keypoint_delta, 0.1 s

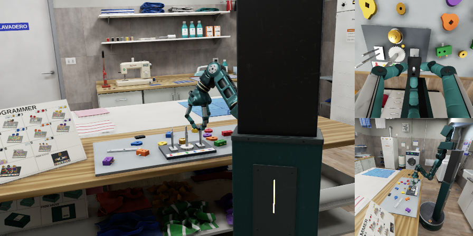R 79 352 1301, -2 100 -1, 98 1 -19, 31, tips 0 -24 152, 22 12 152, -20 12 152. Base. Camera 473, -1 23 97, 100 5 0

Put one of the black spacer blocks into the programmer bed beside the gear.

R500513500514500497485500503t500505498i497495498m502497499 B500500500
